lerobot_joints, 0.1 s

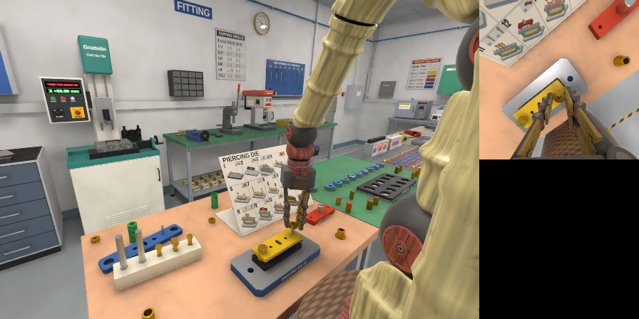R joints 16 -8 35 120 0 33 -167, 386 -101 115, 0 0 -100, -47 -88 0, 26. Torso joints 238. Base. Camera -44 337 496, 83 -47 -29, -49 -87 1
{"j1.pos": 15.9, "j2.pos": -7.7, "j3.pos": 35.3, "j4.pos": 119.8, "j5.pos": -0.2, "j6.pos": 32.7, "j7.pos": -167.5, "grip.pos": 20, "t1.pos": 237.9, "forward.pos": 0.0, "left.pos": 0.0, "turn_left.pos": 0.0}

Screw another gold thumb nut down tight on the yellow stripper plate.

{"j1.pos": 15.9, "j2.pos": -7.5, "j3.pos": 35.7, "j4.pos": 119.8, "j5.pos": -0.2, "j6.pos": 32.1, "j7.pos": -167.5, "grip.pos": 1, "t1.pos": 237.9, "forward.pos": 0.0, "left.pos": 0.0, "turn_left.pos": 0.0}
